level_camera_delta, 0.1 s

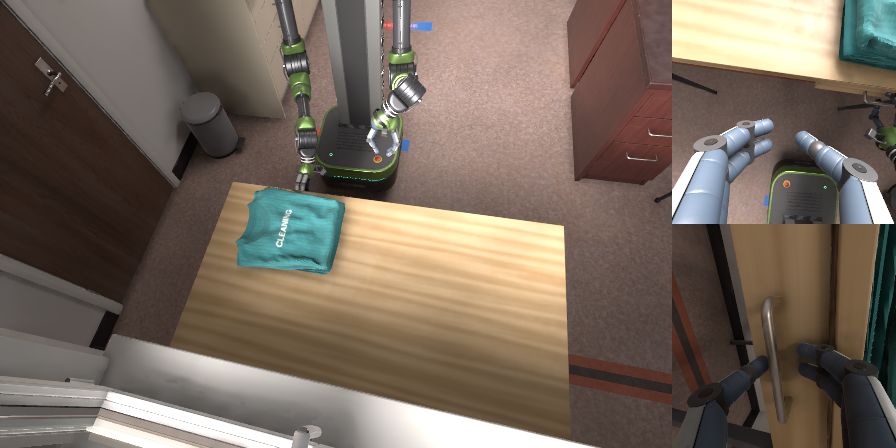R -291 1315 783, -20 27 -94, -7 -96 -26, 29, tips 0 -24 146, 12 22 146, -12 22 146. L 40 1101 828, -8 94 -33, -98 -2 18, 24, tips 0 21 145, 12 -20 146, -12 -20 146. Base. Camera 2022, -10 89 44, 99 11 0

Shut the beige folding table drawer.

R500498488500499500507t500501500i500506502m500508502 L500501499t500500500i500500500m500500500 B500500500
